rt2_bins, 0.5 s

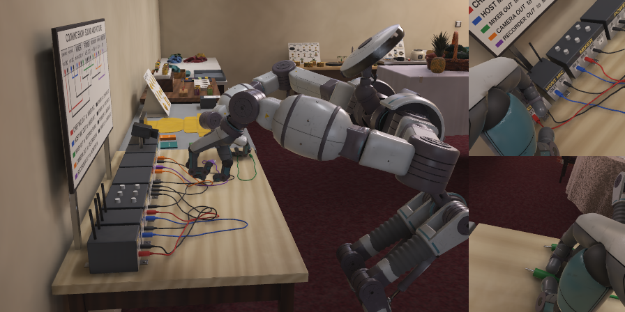R 581 -511 -4, -5 -35 -94, -99 16 -1, 0, tips 25 46 130, 27 72 132, 9 54 86. L 751 431 231, 0 0 -100, -93 37 0, 7, tips 24 -38 133, 26 -78 136, 8 -54 93. Base. Camera 793 1691 702, -8 -95 -30, -100 9 0

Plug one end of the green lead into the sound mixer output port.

0 128 128 144 128 128 128 255 127 125 130 127 130 130 128 128 123 128 128 128 128 128 128 239 128 128 128 128 128 128 128 128 128 128 128 128
